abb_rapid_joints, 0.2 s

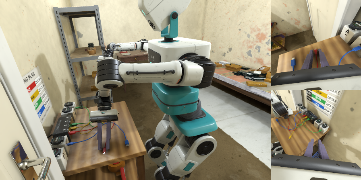R joints 100 92 -94 118 -70 53 -26, 461 -301 182, 48 52 -71, 74 -68 0, 19. L joints 98 0 -128 89 89 -100 -13, 437 180 17, 11 74 -67, 99 -14 0, 25. Torso joints 312. Base. Camera 347 692 511, -13 -90 -41, -98 17 -7
T_ROB_R: MoveAbsJ [100.0,91.7,-94.4,118.4,-69.7,53.2,-25.9], vmax, fine, tool0;
T_ROB_R: g_MoveTo 19.2;
T_ROB_L: MoveAbsJ [98.0,0.3,-127.6,89.2,89.0,-99.8,-12.5], vmax, fine, tool0;
T_ROB_L: g_MoveTo 24.9;
Set_torso [311.9];
Set_base [0.0,0.0,0.0];

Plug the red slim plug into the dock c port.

T_ROB_R: MoveAbsJ [100.0,91.6,-94.4,118.4,-69.7,53.2,-25.8], vmax, fine, tool0;
T_ROB_L: MoveAbsJ [97.9,0.3,-127.7,89.2,88.9,-99.7,-12.5], vmax, fine, tool0;
T_ROB_L: g_MoveTo 0.0;
Set_base [-0.1,0.0,0.0];
